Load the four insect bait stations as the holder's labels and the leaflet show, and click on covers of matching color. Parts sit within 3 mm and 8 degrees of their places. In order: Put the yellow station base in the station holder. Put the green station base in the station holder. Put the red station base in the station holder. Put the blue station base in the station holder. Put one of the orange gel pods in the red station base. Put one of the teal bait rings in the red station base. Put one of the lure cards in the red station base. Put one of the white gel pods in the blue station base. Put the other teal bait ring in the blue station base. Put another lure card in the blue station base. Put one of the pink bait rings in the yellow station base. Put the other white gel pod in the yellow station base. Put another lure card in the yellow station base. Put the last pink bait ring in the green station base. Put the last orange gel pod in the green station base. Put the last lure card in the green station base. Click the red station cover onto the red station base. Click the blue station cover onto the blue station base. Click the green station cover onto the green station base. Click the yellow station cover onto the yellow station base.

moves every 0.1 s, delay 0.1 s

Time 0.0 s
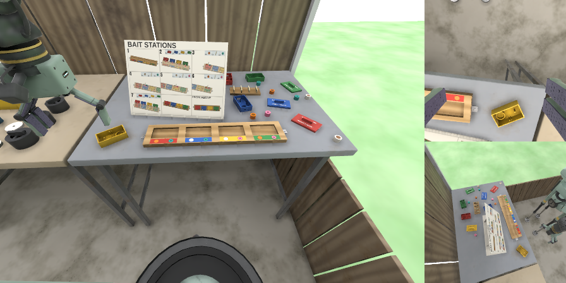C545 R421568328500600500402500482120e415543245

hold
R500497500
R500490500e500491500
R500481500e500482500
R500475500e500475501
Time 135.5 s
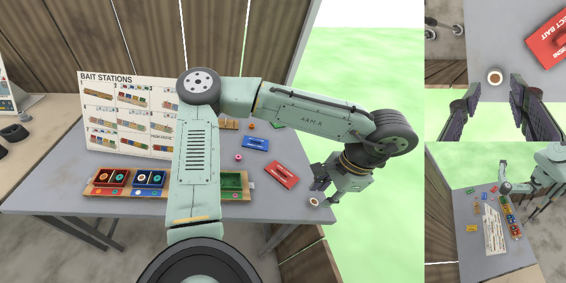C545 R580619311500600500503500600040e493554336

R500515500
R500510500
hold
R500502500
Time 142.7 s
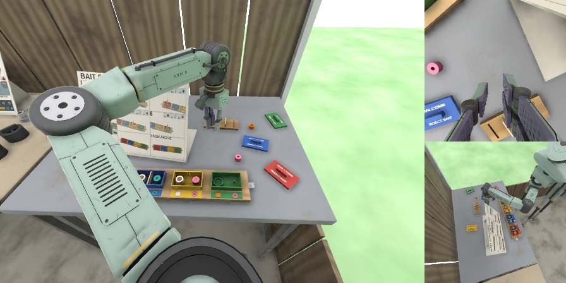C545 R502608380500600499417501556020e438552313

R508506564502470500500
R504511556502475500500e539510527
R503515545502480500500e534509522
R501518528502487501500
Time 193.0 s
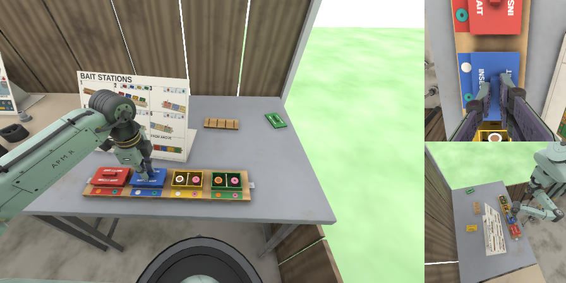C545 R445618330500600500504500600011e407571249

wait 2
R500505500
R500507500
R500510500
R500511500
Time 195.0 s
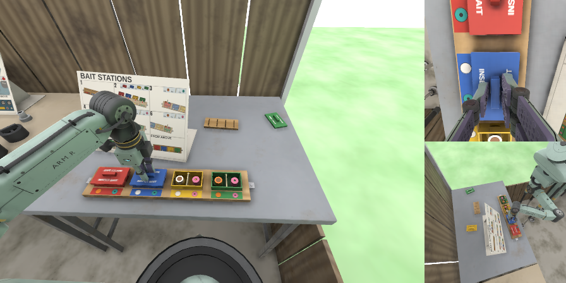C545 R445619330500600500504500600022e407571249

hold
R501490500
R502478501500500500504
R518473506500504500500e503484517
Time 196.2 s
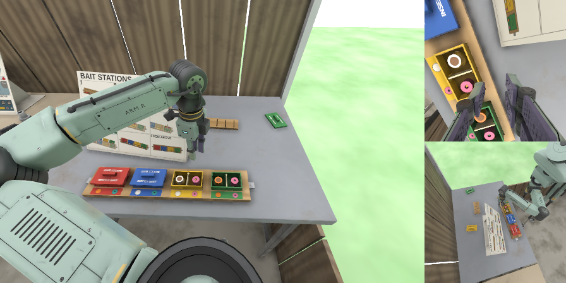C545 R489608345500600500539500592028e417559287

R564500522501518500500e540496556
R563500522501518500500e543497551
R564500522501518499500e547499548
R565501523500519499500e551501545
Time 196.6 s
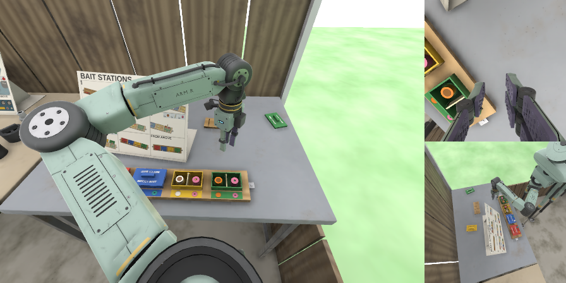C545 R515608354499600500562501579028e433557310

R564500523501518499500e553502540
R564500523501518499500e555502535
R563500522501518499500e558502530
R564501523501518500500e562504527
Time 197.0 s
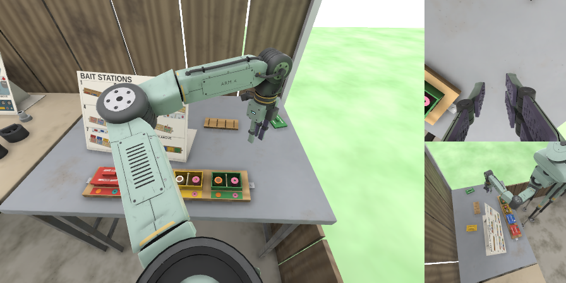C545 R538608362500600499577501563028e455558327

R563501523501516500500e562504521
R563500523501516499500e565504517
R562500522501515499500e565504511
R557501521501513499500e561505506
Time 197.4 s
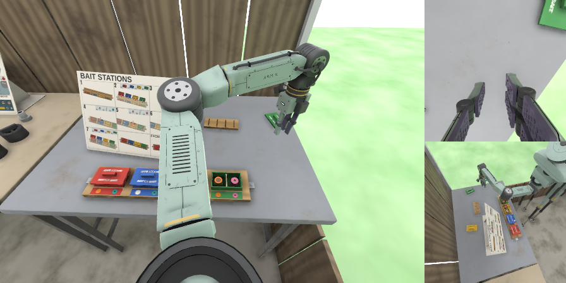C545 R567608372500600499592501540028e482559337

R550501518501511499500e554504501
R537501515501508499500
R526500511501506500500
R514501507
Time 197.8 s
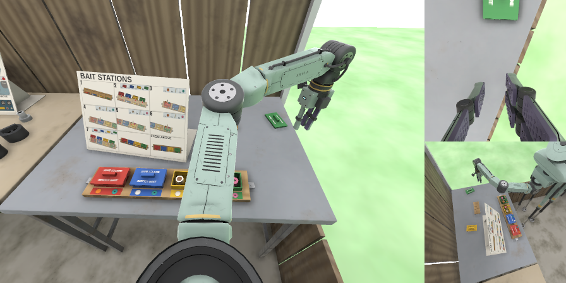C545 R586608378500600499596500527028e505560338

hold
R499500502501500499500
hold
hold
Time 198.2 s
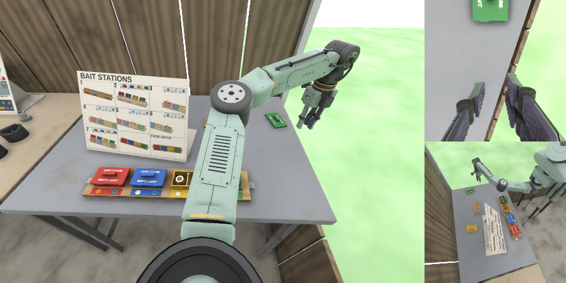C545 R589608380500600500597500525028e510561337

B506501500
B518502500
B534504500
R499503502 B548506499
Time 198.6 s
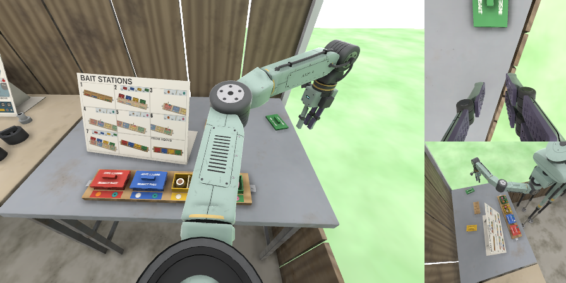C545 R589607380500600500597500525028e510561337

B557508499
B559508499
B556508500
B546506500
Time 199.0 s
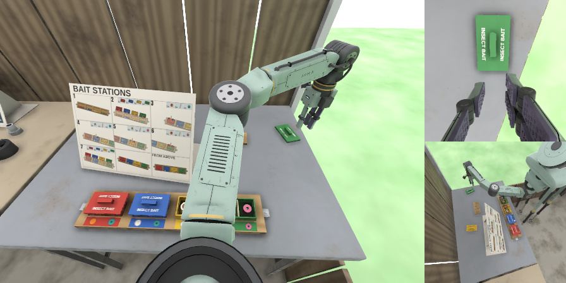C545 R589608380500600500597500525028e510561338

B532504500
B515502500
hold
hold
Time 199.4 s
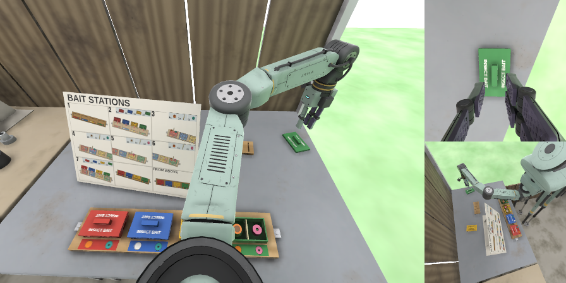C546 R589608379500600499597500525028e510561337

hold
hold
hold
hold
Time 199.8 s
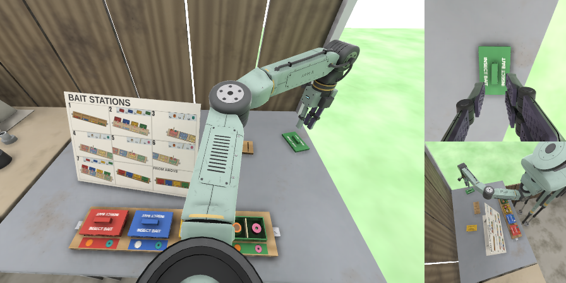C545 R589608379500600500597500525028e510561337

R499510501
R499521502
R499529502
R499529502500501500500
R499529501e497513503
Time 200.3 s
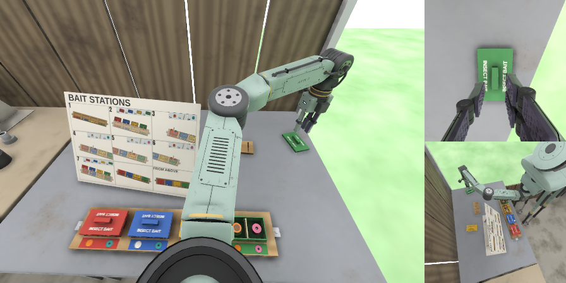C545 R588615380500600500597500525028e509565338

R500527500e497510502
R500521500
R500515500
R500507500
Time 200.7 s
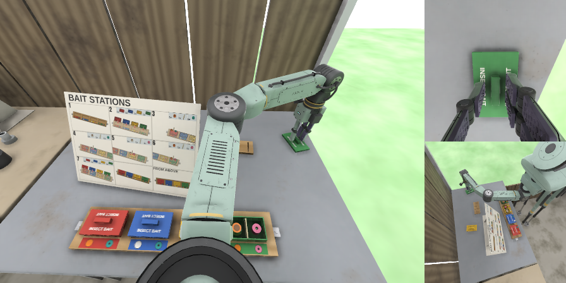C545 R588626380500600500597500524028e508570339

hold
hold
R500501500500500500490
R500501500500500500490
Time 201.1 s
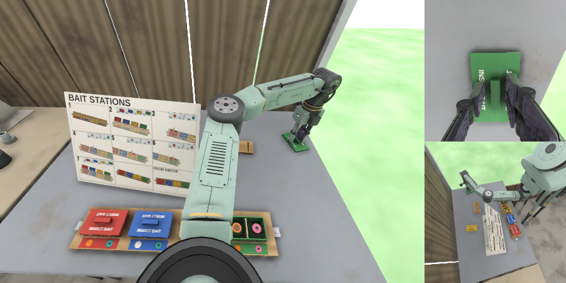C545 R588627380500600500597500524028e508571340

R500501500500500500490
R500501500500500500475
hold
hold
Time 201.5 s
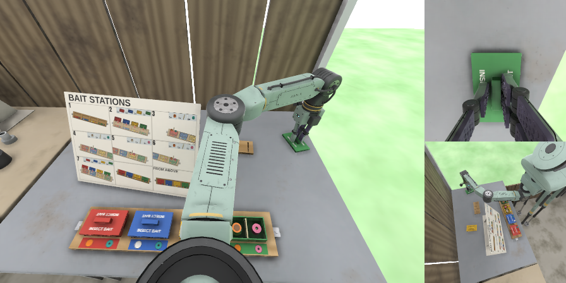C545 R588628380500600500597500524015e507571340

hold
hold
hold
hold
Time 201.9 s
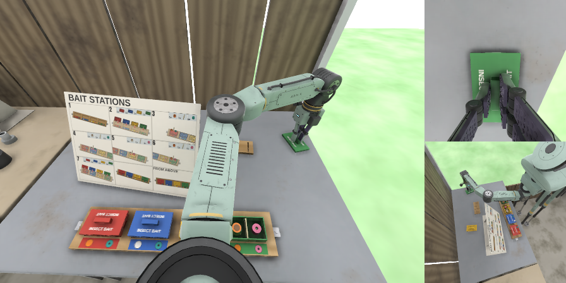C545 R588628380500600500597500524011e507571340

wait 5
R500500499
hold
hold
hold
R500486500
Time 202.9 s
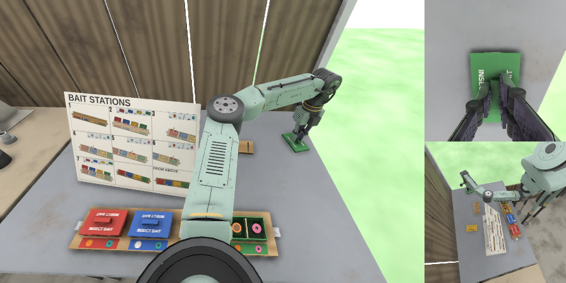C545 R588628380500600500597500524011e507571340

R500470500500499500500
R501451496500495500500e503475495
R502442489500490500500e503468493
R504448470500484500500e497470494
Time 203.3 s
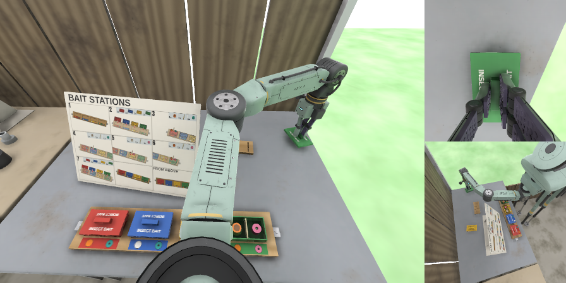C545 R588617380500600500596500527011e508566339

R505463452500479500500e491476495
R506479439500476501500e488482496
R506489433499473501500e490485496
R507497432498472500500e494486496
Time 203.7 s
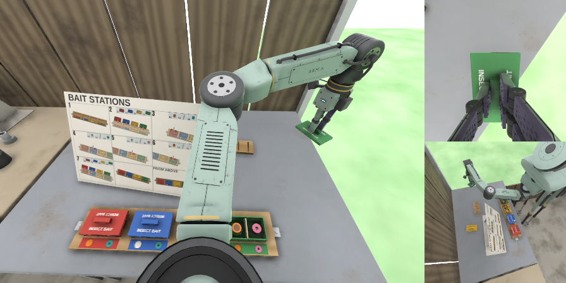C545 R590600362500600501585499552011e505555336

R507500431498471500500e498486495
R508501430499471500500e503485494
R508501431499472500500e509494497
R508501430499472500500e514499498
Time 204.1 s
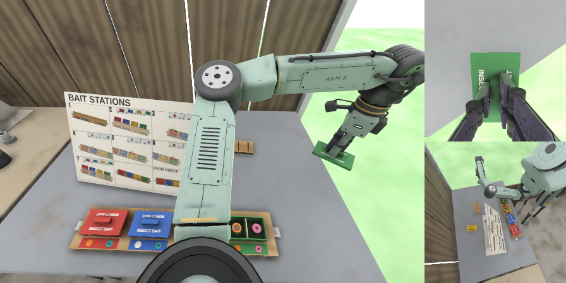C545 R593599338500600501562499578011e503548334

R507502430498473500500e519505500
R507502430499474500500e524504498
R507503434499476500500e526500495
R506509445499481500500e526507497
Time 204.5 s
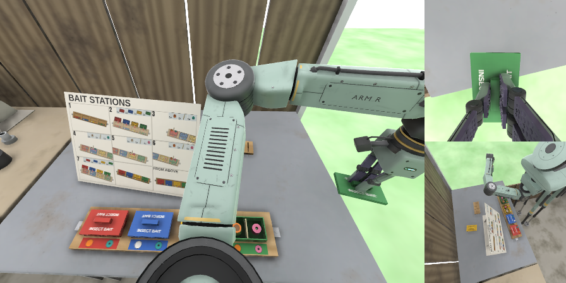C545 R596600306500600501524499597011e511549333

R505515458499487500500e523513500
R503520478499493500500
R501520492
R500513500
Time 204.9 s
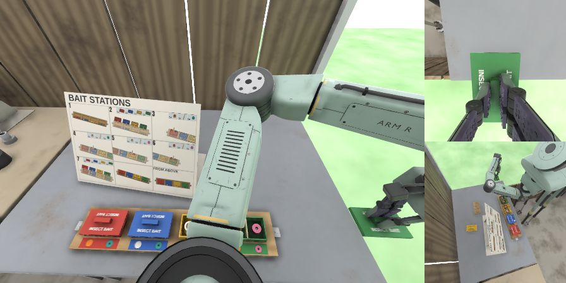C545 R598604289500600501504499600011e520552332

hold
hold
hold
B500501500
R500500500 B500505500
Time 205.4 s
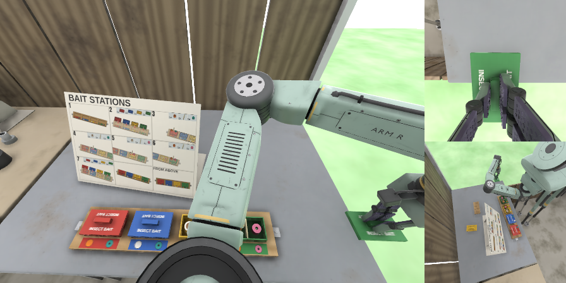C545 R598608288500600500503500600011e520554333

B502510500
B503516500
B505522500
B505527500
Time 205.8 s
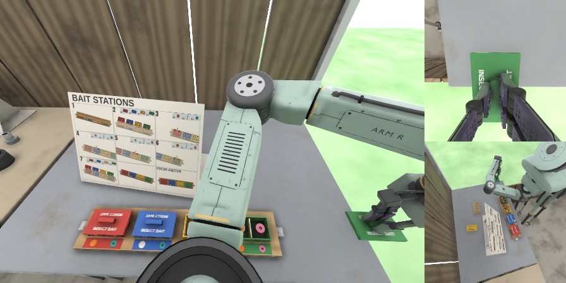C545 R598608288499600500503500600011e520554333

B506531500
B507534500
B508538500
B508542500
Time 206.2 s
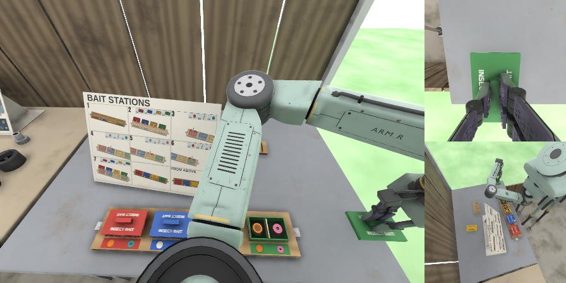C545 R598608288500600500503500600011e520554333

B508543500
B509544499
B510545499
B509545500
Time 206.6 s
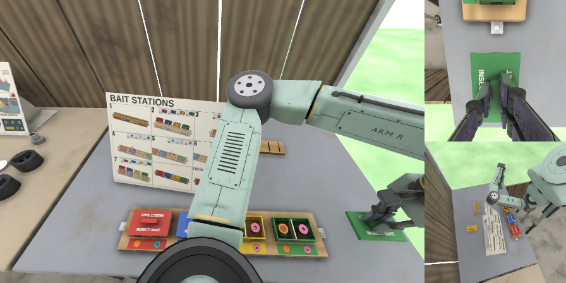C545 R598608289500600500503500600011e520554333

B509544500
B508543500
B508541500
B508538500
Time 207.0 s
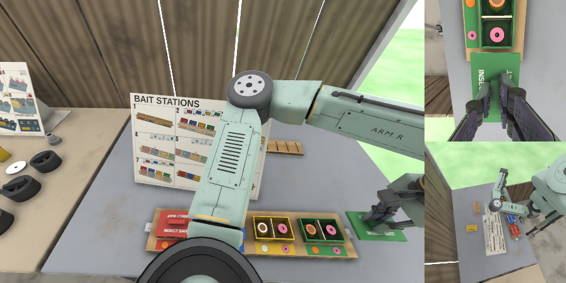C545 R598608288500600500503500600011e520554333

B507535500
B506530500
B505526500
B504521500
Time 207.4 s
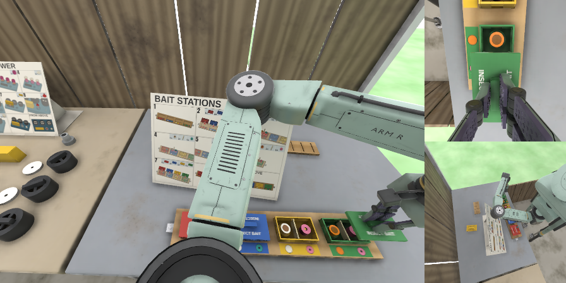C545 R598608288500600500503500600011e520554333

B503515500
B502509500
hold
hold
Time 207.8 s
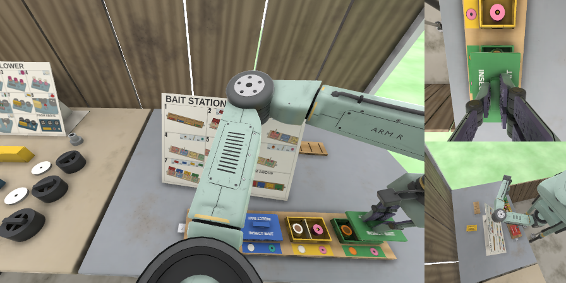C545 R598608288500600500503500600011e520554333

hold
R504509500
R507517500
R507521500
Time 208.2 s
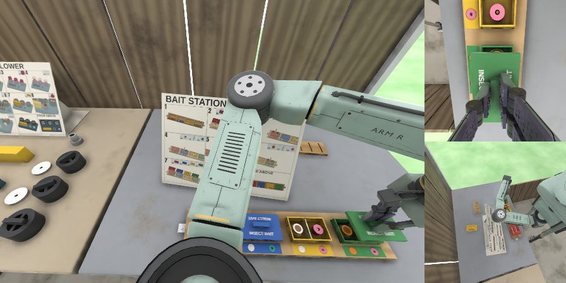C545 R598609289500600500503500600011e520554333

R503518500
R500511500
hold
hold
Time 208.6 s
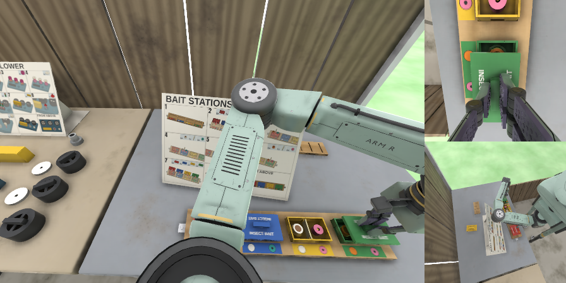C545 R600617288499600500503500600011e522558334

hold
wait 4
R499488500
R499479501e496488498
R495485502
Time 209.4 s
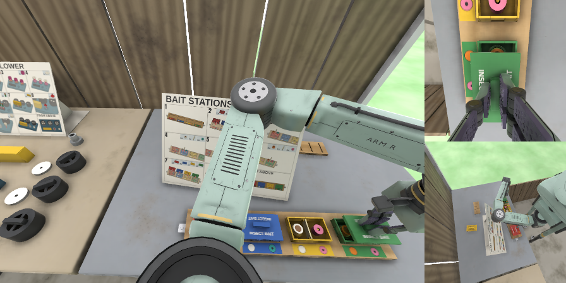C545 R600614288500600500503500600011e522558334

R492501503
R493513502
R497515501
R499510500
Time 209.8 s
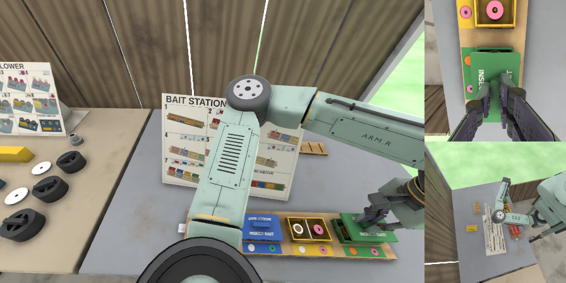C545 R597615289500600500503500600011e519556334

R500504500
hold
hold
hold
R498501500
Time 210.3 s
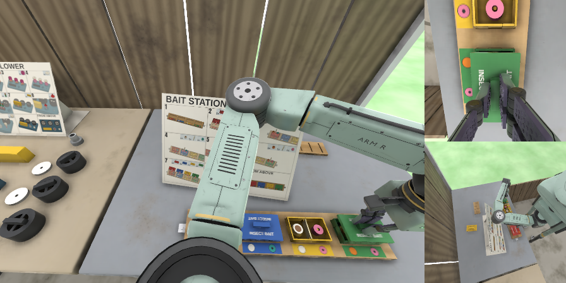C545 R597616289500600500503500600011e519558335

R496502500
R495503500
R496503499
R498503500
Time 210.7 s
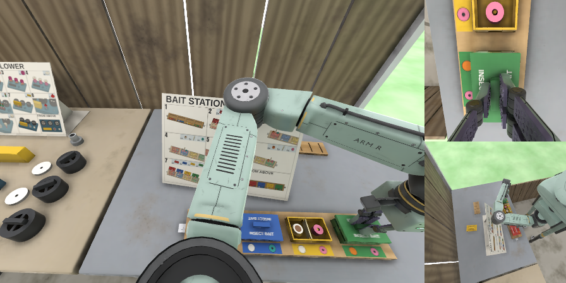C545 R596617289500600500503500600011e518558335

R499503500
R500504500
R500505500
R500506500
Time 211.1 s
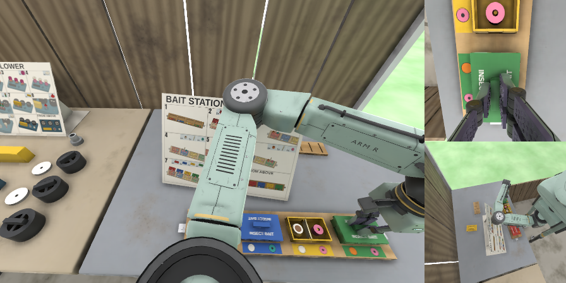C545 R596619289500600500503500600011e518559335

hold
hold
R500502500500499500500
hold
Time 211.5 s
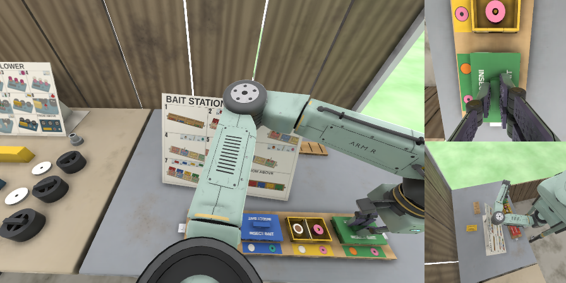C545 R596620289500600500503500600011e518560335

R500501500500500500500
hold
R500502500
R500504500
R500507500
R500509500
R500511500e500501500
R500512500
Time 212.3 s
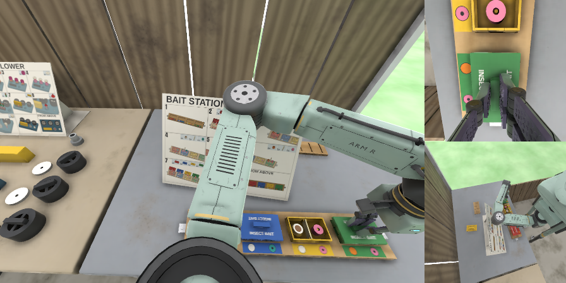C545 R596620290500600500503500600011e518560336

R500512500
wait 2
R500507500
R500502500
R500500500
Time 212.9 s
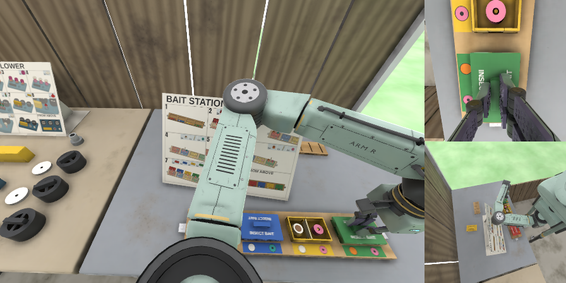C545 R596620290500600500503500600011e518559336

R500499500
hold
hold
R500499500500500500513
hold
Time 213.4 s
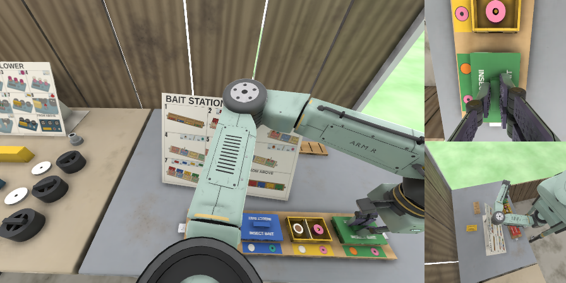C545 R596620289500600500503500600011e518559335

R500500500
hold
hold
R500492500
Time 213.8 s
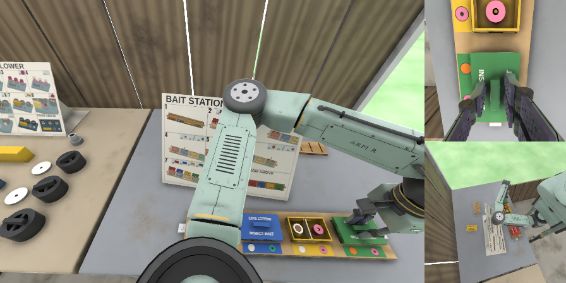C545 R596620289500600500503500600024e518559335

R500478500500500500504
R500460500e497481495
R500446500e497474492
R488445505500502500500e486477495
